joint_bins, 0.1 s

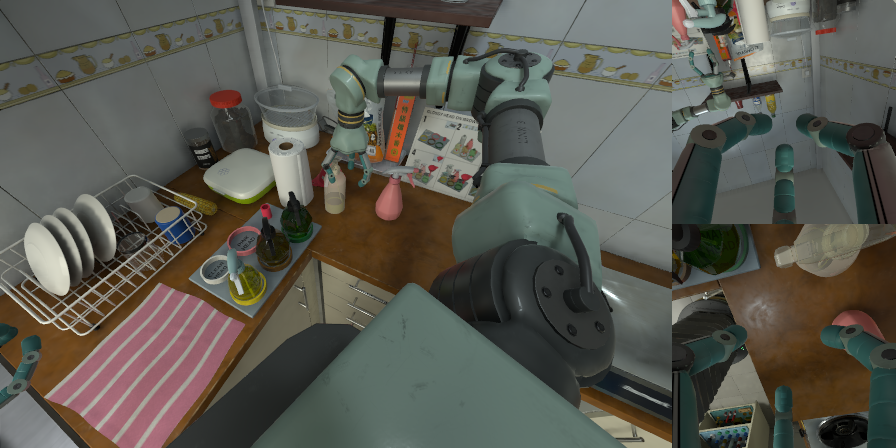R joints 111 68 -117 93 -113 98 -73, 464 -467 232, -1 0 -100, -42 -91 0, 73, tips 0 -45 147, 38 23 147, -39 22 146. L joints 13 62 -23 116 -45 31 24, 474 196 299, 50 -87 0, 80 46 -38, 26, tips 0 21 146, 18 -11 147, -18 -10 146. Torso joints 498. Base. Head -44 49. Camera 82 -54 670, 48 -46 -75, -69 -72 0

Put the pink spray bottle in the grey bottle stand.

130 133 126 118 127 131 112 132 128 128 128 128 128 128 128 128 128 128 128 128 128 128 128 128 47 128 128 128 128 128 128 128 128 128 128 128 128 128 128 128
